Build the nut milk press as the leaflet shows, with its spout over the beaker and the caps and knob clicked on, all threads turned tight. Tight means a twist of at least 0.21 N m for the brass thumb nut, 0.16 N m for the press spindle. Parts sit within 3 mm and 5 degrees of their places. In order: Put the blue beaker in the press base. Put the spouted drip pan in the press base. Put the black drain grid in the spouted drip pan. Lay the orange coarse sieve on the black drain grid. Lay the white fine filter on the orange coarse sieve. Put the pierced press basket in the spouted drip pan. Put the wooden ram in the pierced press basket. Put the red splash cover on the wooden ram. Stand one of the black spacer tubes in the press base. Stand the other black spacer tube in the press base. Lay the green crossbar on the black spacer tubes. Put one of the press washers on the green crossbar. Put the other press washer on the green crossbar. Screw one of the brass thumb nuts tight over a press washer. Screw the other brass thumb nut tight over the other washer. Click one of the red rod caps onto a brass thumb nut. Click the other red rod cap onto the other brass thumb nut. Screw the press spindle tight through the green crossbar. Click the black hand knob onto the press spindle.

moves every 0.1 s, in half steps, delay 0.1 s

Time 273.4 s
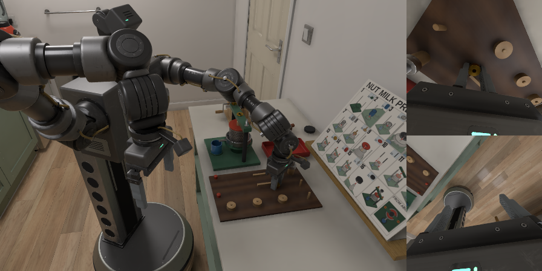C534 R471607362500600500463500407110e407536362 L564687440500600500430500428025e522603486

hold
L499474503
L498448505500494500500
L494432510500470500500
L487438515500440500500e514452529
L485436523500418500500e520446541
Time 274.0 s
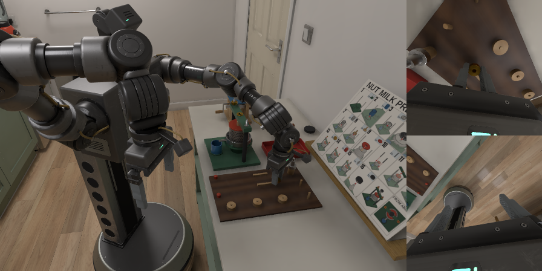C534 R471607362500600500463500407110e407536362 L564680441500600500435500424025e523597488

L482430527500408500500e519434549
L481426529501404502500e510424548
L480426527501402502500e503426543
L482434527501402502500e499434538
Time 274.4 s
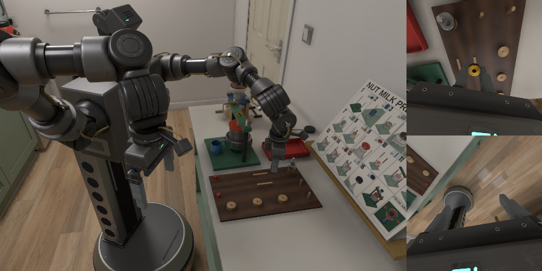C534 R471607362500600500463500407110e407536362 L561667446500600500487500401025e527585497

L483442524500402500500e500448536
L483450524500402500500e499452534
L482450527500402500500e497454535
L479450530501404502500e496452538
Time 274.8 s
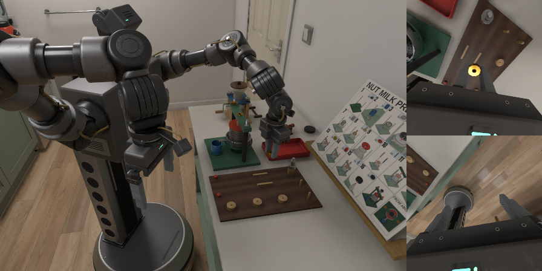C534 R471607361500600500463500407110e407536362 L557655450501600500551500414025e527573504

L476446534501402502500e492448544
L471442541500402500500e492442553
L466440550500402500500e492444562
L461438557500402500500e490442571
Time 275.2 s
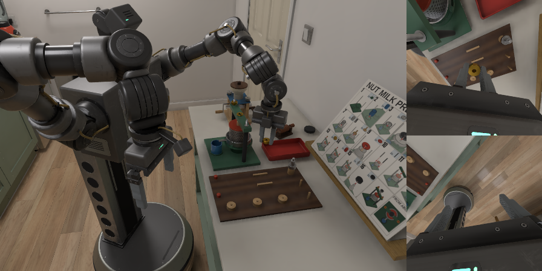C534 R471607361500600500463500407110e407536362 L552643458501600500595499470025e525561516

L456442561499402503500e484442572
L454444565499404503500e481444576
L454450567501406502500e481450576
L462460554501422502500e488466562
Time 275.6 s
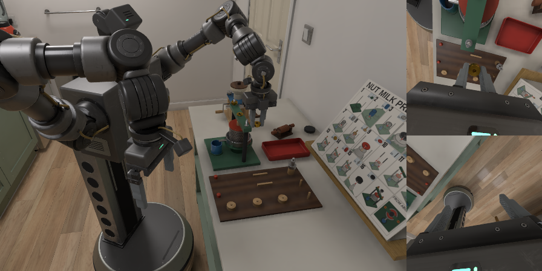C534 R471607362500600500463500407110e407536362 L544633468500600500596500526025e522552527

L471474541501440502500
L485486523501466502500
hold
hold
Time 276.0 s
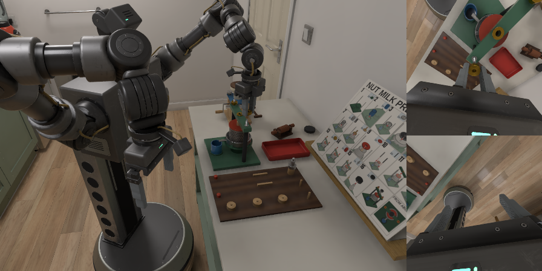C534 R471607362500600500463500407110e407536362 L538627477500600500577500564025e521548537

hold
hold
L500502500
L500508500
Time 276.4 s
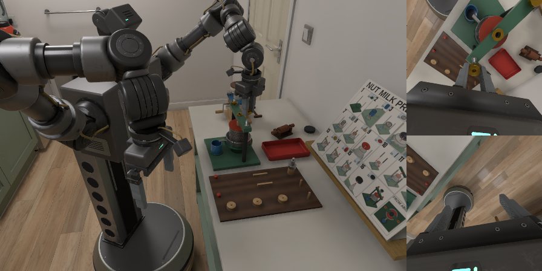C534 R470607362500600500463500407110e407536362 L538627477500600500577500564025e521548537

L499512498
L499512498
L499512498
L500512500499500498500
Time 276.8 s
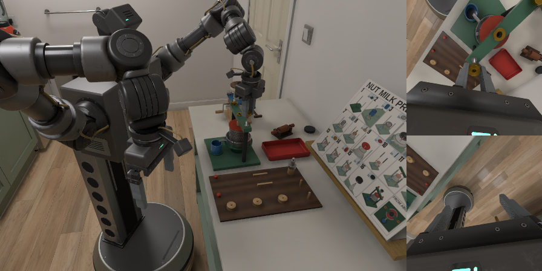C534 R471607362500600500463500407110e407536362 L538629476500600500577500564025e522549536

L500512500
L500512500
L498512501
L498510501
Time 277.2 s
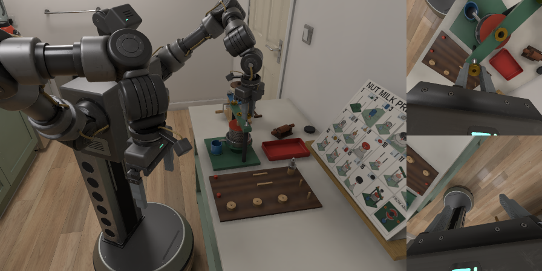C534 R471607362500600500463500407110e407536362 L538632476500600500577500564025e523550537

L500510500
L500508500
L500512500
L500514500
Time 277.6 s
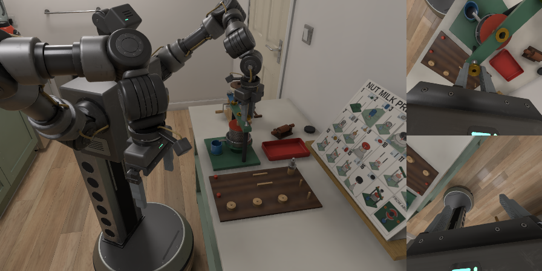C534 R470607362500600500463500407110e407536362 L538634476501600500577500564025e524551537

L500512500
L500510500
L500512500
L500512500
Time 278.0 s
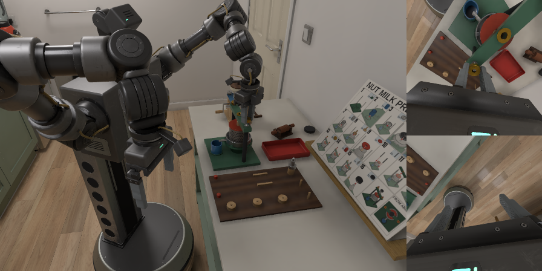C534 R470607362500600500463500407110e407536362 L538636476500600500577500564025e525553537

L500514500
L500512500
L500510500
hold
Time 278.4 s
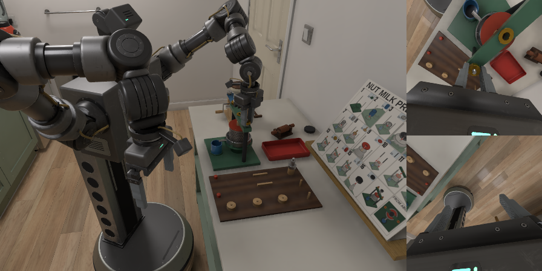C534 R471607362500600500463500407110e407536362 L538639477500600500577500564025e526554537

hold
L501504497500546500500e493492495
L501504497500590500500
L501504497502620499500
L501504497502622499500e485482492
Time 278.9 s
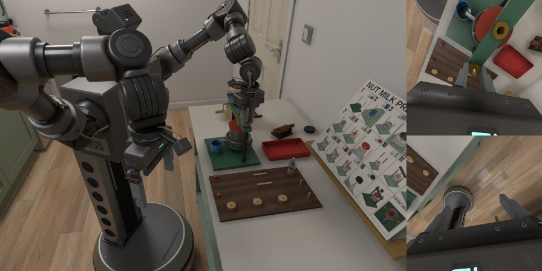C534 R470607362500600500463500407110e407536362 L538639477500600499591500542025e525553536

L501504497502626499500
L501504497500626500500
L501504497500624500500e485482492
L501504497500624500500
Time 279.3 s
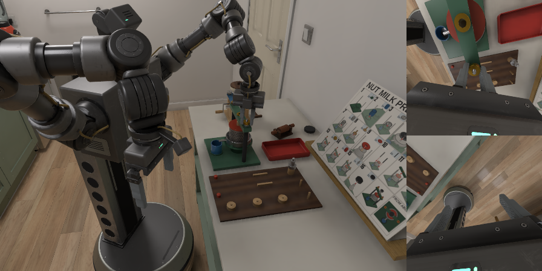C534 R470607362500600500463500407110e407536362 L538639477500600500593500462025e522550535

L501504497500624500500
L501504497500624500500
L501504497500624500500e494494496
L501504497499624498500
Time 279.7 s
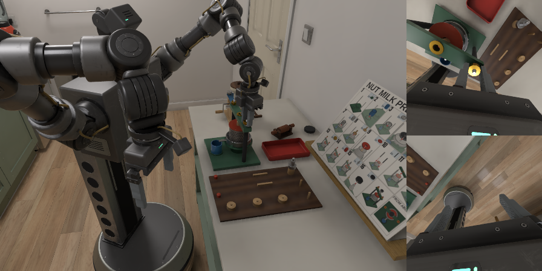C534 R470607362500600500463500407110e407536362 L538639477500600500536500407025e519546534

L501504497499624498500e502504499
L501504497500624500500
L501504497500624500500e501500497
L501504497500626500500e504502498
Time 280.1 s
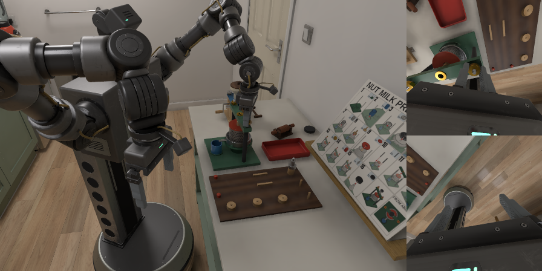C534 R470607362500600500463500407110e407536362 L538639477500600500457500410025e519546534

L501504497500624500500
L501504497499624498500e504506500
L501504497499624498500
L501504497500622500500e504506500
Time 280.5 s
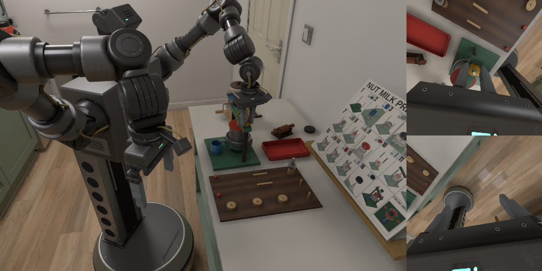C534 R470607362500600500463500407110e407536362 L538639477500600500404500471025e519546534

L501504497500626500500
L501504497500624500500e499498498
L501504497499626498500e502504499
L501504497500624500500
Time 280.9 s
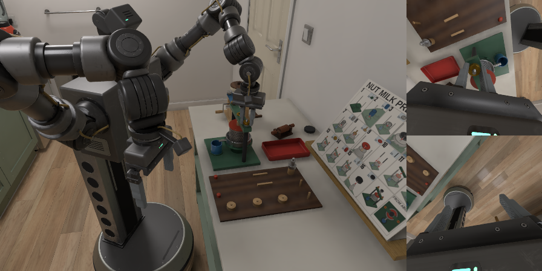C534 R470607362500600500463500407110e407536362 L538639477500600500414500550025e518545533

L501504497500624500500
L501504497500616500500
L501504497500578500500
L501504497500536500500
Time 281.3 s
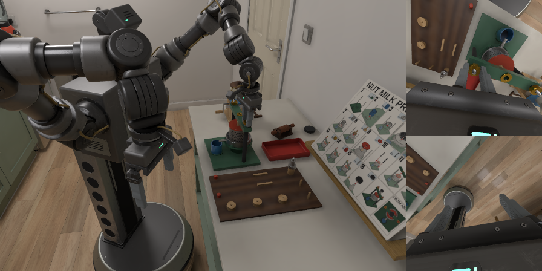C534 R470607362500600500463500407110e407536362 L538639477500600500476500597025e517545533

hold
hold
L502500499
hold
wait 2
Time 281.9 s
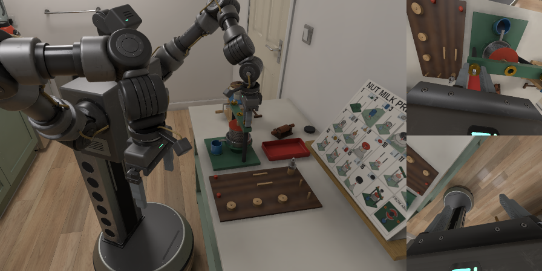C534 R470607362500600500463500407110e407536362 L538639477500600500492500600025e517544533

L500500500
hold
hold
hold
L500500500500500500511
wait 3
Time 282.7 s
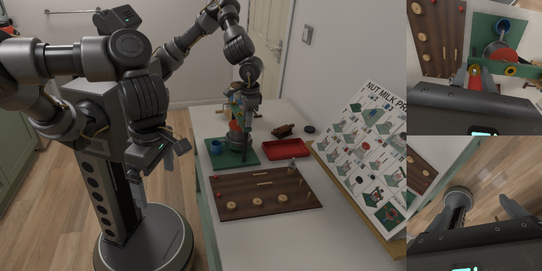C534 R471607362500600500463500407110e407536362 L538639477500600500492500600036e517544533

hold
L500500500500472500500
L501502497499430498500
L501504497499394498500
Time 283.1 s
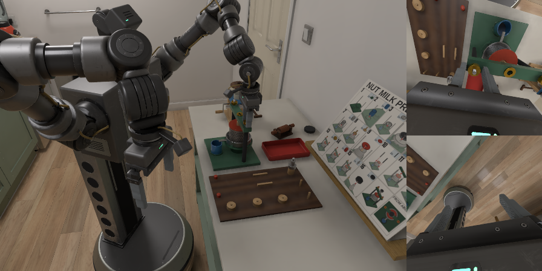C534 R470607362500600500463500407110e407536362 L538639476500600500481500598036e517544533

L500504500500382500500
L501500502500380500500
L501500502500380500500e514516506
L500500500500380500500
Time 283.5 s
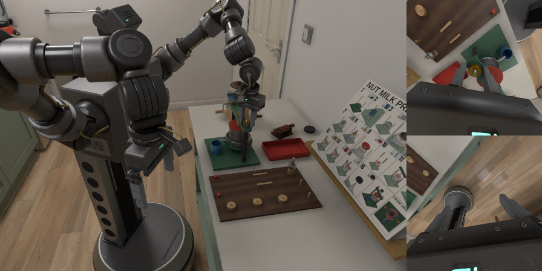C534 R471607362500600500463500407110e407536362 L538639476501600500417500556036e520548534

L499500498498380501500
L499500498498380501500
L500500500500380500500e512514506
L501500502500380500500
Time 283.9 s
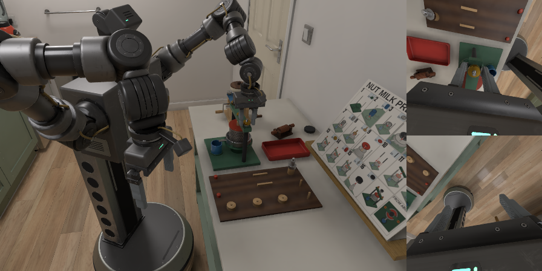C534 R471607362500600500463500407110e407536362 L538639476500600500402500479036e524552535

L498500501500380500500
L498500501500380500500
L500500500500380500500e507510501
L502500499500380500500e496496497
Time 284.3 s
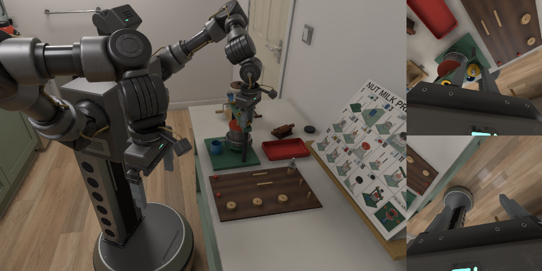C534 R470607362500600500463500407110e407536362 L538639476500600500447500415036e526555536

L500500500500380500500
L498500501500378500500e502502499
L500500500500380500500e497496499
L501500502500380500500
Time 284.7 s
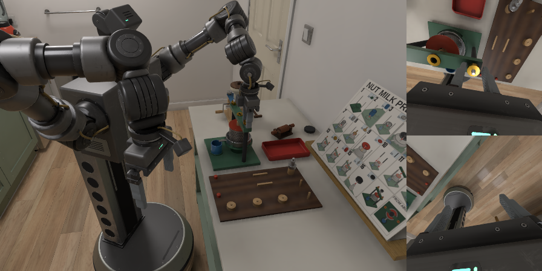C534 R470607362500600500463500407110e407536362 L538639476500600500525500403036e526555536

L500500500500380500500e501502502
L500498500500378500500e498498501
L500500500500380500500
L498500501500380500500e503502501
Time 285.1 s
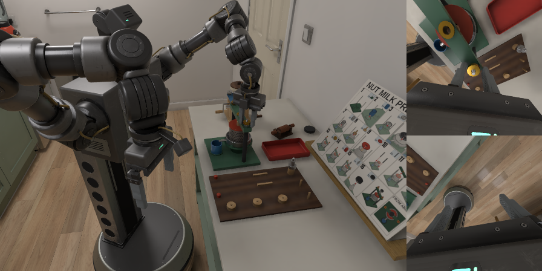C534 R471607362500600500463500407110e407536362 L538639476500600500587500451036e526555536

L500500500500380500500e498496501
L501500502500380500500
L500500500500382500500e501504502
L500500500500408500500e501500502
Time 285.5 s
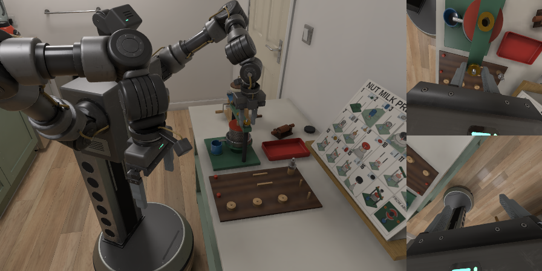C534 R470607362500600500463500407110e407536362 L538639476500600500596500528036e526555536

L500500500500450500500
hold
hold
hold
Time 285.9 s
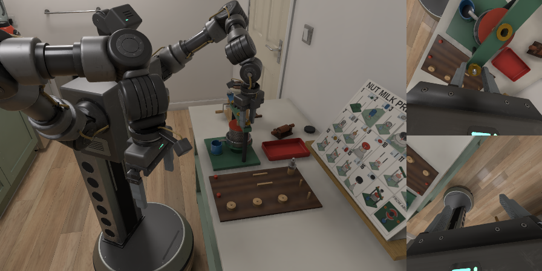C534 R470607362500600500463500407110e407536362 L538639476500600500582500557036e526555536

L500500500500500500464
hold
hold
hold
L498500501500510500500
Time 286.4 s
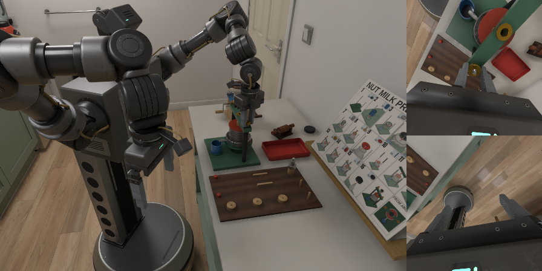C534 R471607362500600500463500407110e407536362 L538639476500600500582500557026e526555536

L498500501500550500500
L498500501500592500500e488486499
L500500500500616500500
L500500500500618500500
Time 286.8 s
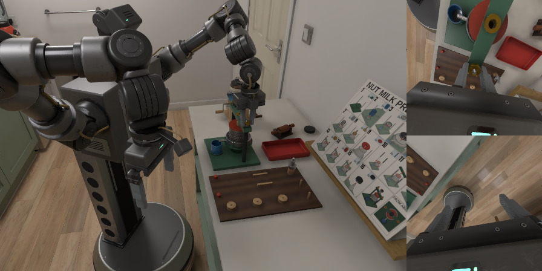C534 R470607362500600500463500407110e407536362 L538639476500600500599500511026e525553536

L501500502500620500500e485480496
L501500502500620500500
L503500501500620500500
L503500501500620500500
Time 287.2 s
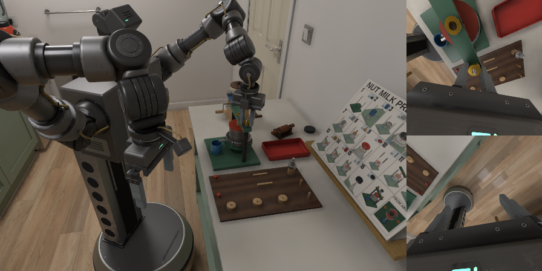C534 R470607362500600500463500407110e407536363 L538639476500600500583500445026e523551535

L503500501500622500500e482480491
L504500500502620499500
L504500498502622499500
L504500498499620498500e496496497
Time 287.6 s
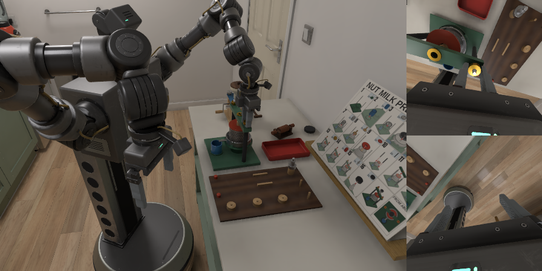C534 R470607362500600500463500407110e407536363 L538640477500600500518500402026e520547534

L504500498499620498500
L504500498500620500500e502502499
L505500496499620498500
L505500496499620498500e502502499
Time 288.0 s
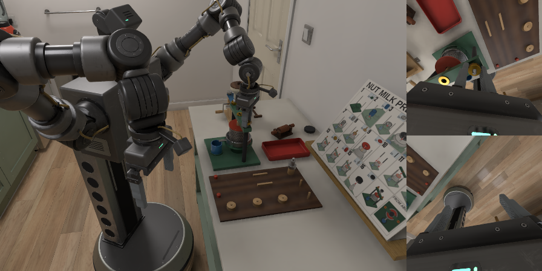C534 R470607362500600500463500407110e407536362 L538640477500600500441500419026e519546534

L505500496499620498500e503504501
L503500496500614500500
L502500495500588500500
L502500495499560498500
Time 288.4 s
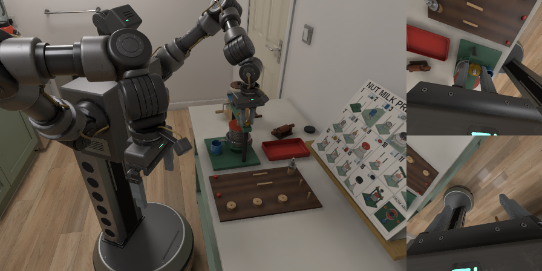C534 R471607362500600500463500407110e407536363 L538640477500600500401500483026e519546534

L502500495499544498500e503502501
L502500495500540500500e509510505
L502500495500540500500
L502500495497546499500
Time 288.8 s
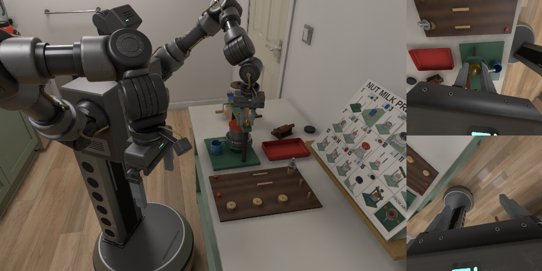C534 R471607362500600500463500407110e407536363 L538640477500600501401500514026e519546533

L499500494498572501500
L499500494500600500500e503500501
L499500494500616500500
L499500494500620500500e504504500
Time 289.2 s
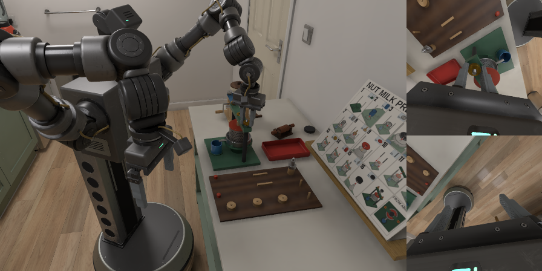C534 R471607362500600500463500407110e407536363 L538640477501600501422500562026e519546533

L497500495500620500500
L498500496500612500500
L498500496500574500500
hold
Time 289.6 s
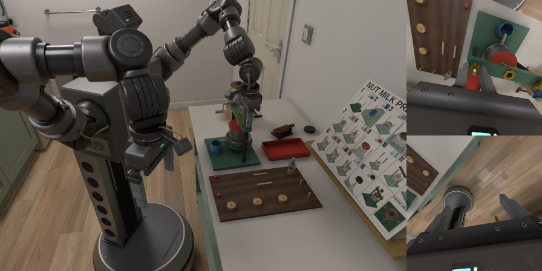C534 R471607362500600500463500407110e407536362 L538640477501600500489500599026e518545533

hold
hold
L496500497500500500510
hold
hold
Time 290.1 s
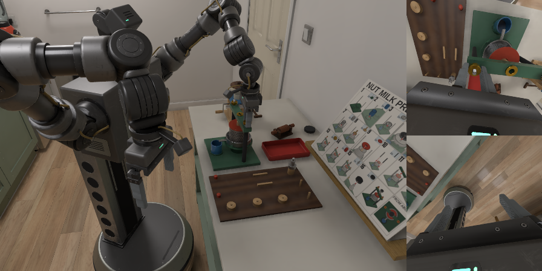C534 R471607362500600500463500407110e407536362 L538640477501600500492500600026e518545533

hold
L500500500500488500500
L501500502500450500500
L501498502498410501500
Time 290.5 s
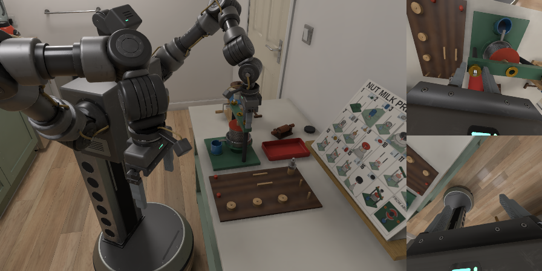C534 R470607362500600500463500407110e407536362 L538640476501600500490500600036e518545533

L500498500498386501500
L502500499498380501500
L500502500500380500500
L500500500500380500500
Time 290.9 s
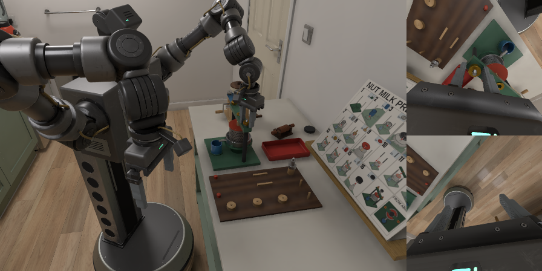C534 R471607362500600500463500407110e407536362 L538640476500600500423501564036e522550535

L500500500500380500500
L500498500500380500500
L500500500500380500500e511514504
L500500500500380500500
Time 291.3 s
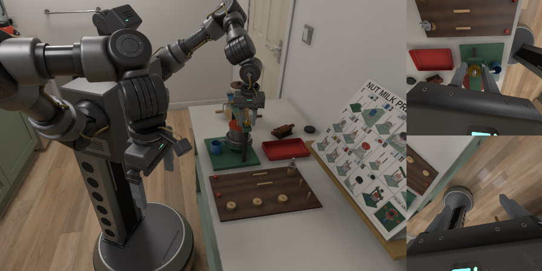C534 R470607362500600500463500407110e407536362 L538640476500600500400500499036e524553536

L500500500500380500500
L498500501500380500500e508510503
L500500500500380500500e498496501
L500500500500378500500
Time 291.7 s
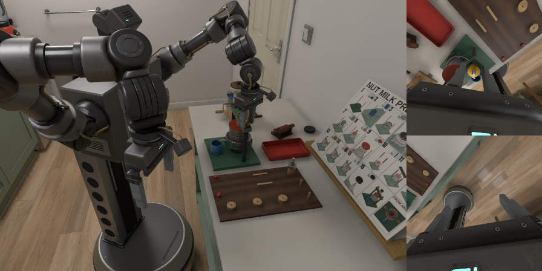C534 R471607362500600500463500407110e407536362 L538640476500600500439500421036e526555536

L500500500499380498500e501502502
L500500500499382498500e496496502
L501500502500382500500
L498498501498380501500e500500500
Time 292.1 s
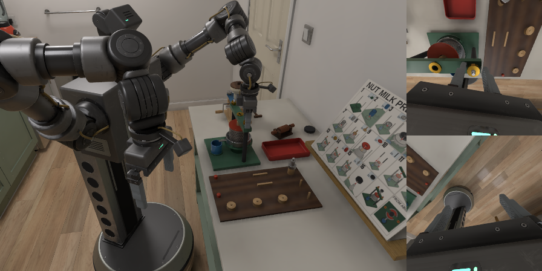C534 R471607362500600500463500407110e407536362 L538640476501600500505500400036e526555536

L498500501498378501500e498498501
L500500500500378500500
L500500500500380500500e502502499
L500500500500380500500e499498498
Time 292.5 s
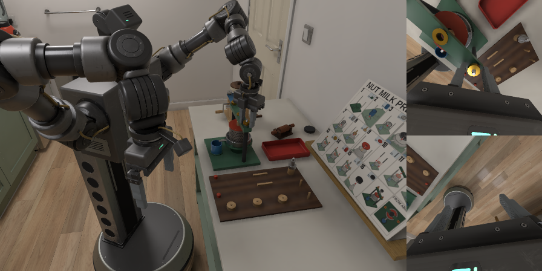C534 R471607362500600500463500407110e407536363 L538640476500600500575500434036e526555536

L500500500500378500500
L500500500498380501500e500502500
L500500500498380501500e498496501
L501500502500390500500
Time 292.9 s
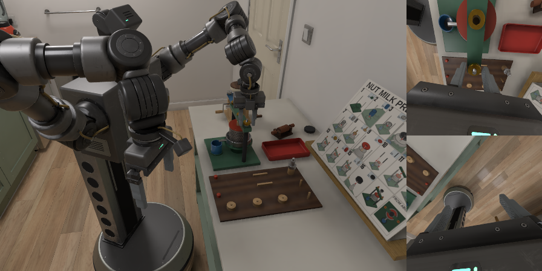C534 R470607362500600500463500407110e407536363 L538640476500600500600500509036e526556536

L498498501500430500500
hold
hold
L500502500500500500500
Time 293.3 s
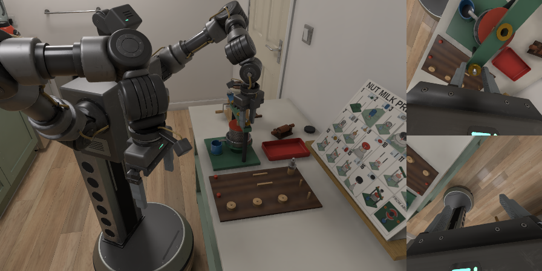C534 R471607362500600500463500407110e407536362 L538639476500600500582500557036e526556536

hold
L500500500500500500463
hold
hold
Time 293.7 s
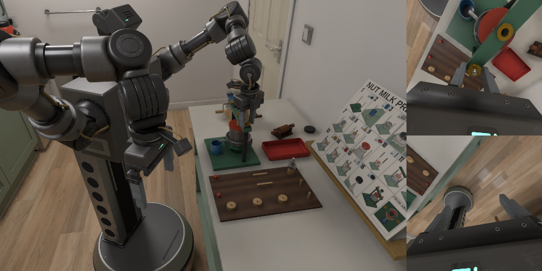C534 R471607362500600500463500407110e407536362 L538640476501600500582500557034e527556536

hold
hold
L498500501500528500500
L498500501500572500500e490486498
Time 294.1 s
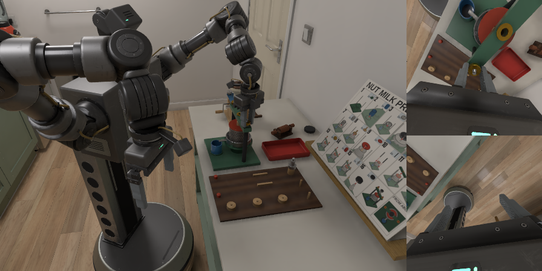C534 R471607362500600500463500407110e407536362 L538640476501600500583500556026e527556536

L500500500500606500500
L500500500500618500500
L500500500500618500500e484482494
L501500502502620499500
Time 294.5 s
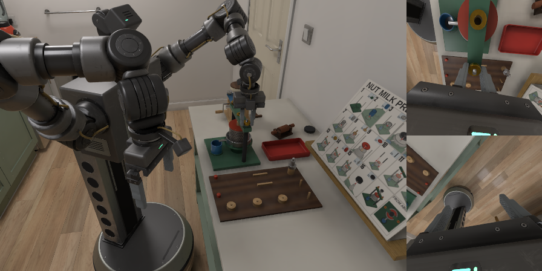C534 R470607362500600500463500407110e407536362 L538640476500600500600500492026e525553536

L501500502502622499500
L503500501502622499500
L503500501500620500500e483480493
L503500501500620500500
